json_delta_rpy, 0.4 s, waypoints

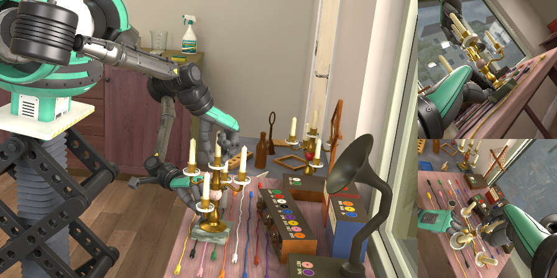R 473 -109 274, 0 -1 -100, 79 61 -1, 12, tips 15 34 124, 24 61 125, 5 61 125, -10 40 60, -21 39 54. L 449 -75 102, 63 -44 -64, -52 37 -77, 0, tips 16 -46 122, 26 -51 126, 6 -48 125, -10 -42 60, -22 -40 55. Base. Camera 646 -1237 703, -16 93 -32, 98 19 6

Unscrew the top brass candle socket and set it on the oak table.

{"right": {"position": {"x": 1.6, "y": -0.1, "z": 0.7}, "rotation": {"roll": 0.3, "pitch": 0.3, "yaw": 33.6}, "grip": 0.00, "thumb": {"thumb_x": 0.3, "thumb_y": 12.4, "thumb_z": -3.9}, "index": {"index_x": -1.3, "index_y": -5.2, "index_z": -1.5}, "middle": {"middle_x": 0.5, "middle_y": -5.5, "middle_z": -2.3}, "ring": {"ring_x": 0.0, "ring_y": 1.4, "ring_z": -2.6}, "little": {"little_x": -0.1, "little_y": 1.4, "little_z": -2.2}}, "left": {"position": {"x": 0.1, "y": 0.2, "z": -1.4}, "rotation": {"roll": 0.1, "pitch": 0.1, "yaw": 0.0}, "thumb": {"thumb_x": -0.7, "thumb_y": -0.5, "thumb_z": -0.8}, "index": {"index_x": -2.6, "index_y": 6.4, "index_z": -2.3}, "middle": {"middle_x": -0.3, "middle_y": 2.7, "middle_z": -1.5}, "little": {"little_x": 0.3, "little_y": 0.0, "little_z": 0.1}}, "base": {"forward": 0.0, "left": -0.1, "turn_left": 0.0}}
